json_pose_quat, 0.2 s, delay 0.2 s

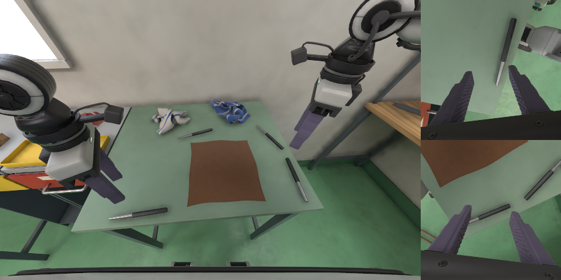R 425 -250 1025, 0 0 -100, 85 -52 0, 64. L 299 237 971, -7 -2 -100, -87 -49 8, 58. Base. Head 0 48. Camera 149 0 1314, 67 0 -74, 0 -100 0
{"right": {"position": [0.425, -0.250, 1.025], "rotation": [0.001, -0.873, -0.489, -0.001], "gripper": 0.064}, "left": {"position": [0.299, 0.237, 0.971], "rotation": [0.029, 0.864, -0.503, -0.026], "gripper": 0.058}, "base": [0.000, 0.000, 0.000], "head": [-0.001, 0.839]}

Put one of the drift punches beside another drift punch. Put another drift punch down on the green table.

{"right": {"position": [0.415, -0.279, 1.001], "rotation": [0.002, -0.937, -0.350, -0.001], "gripper": 0.056}, "left": {"position": [0.286, 0.218, 0.961], "rotation": [0.034, 0.821, -0.570, -0.027], "gripper": 0.049}}
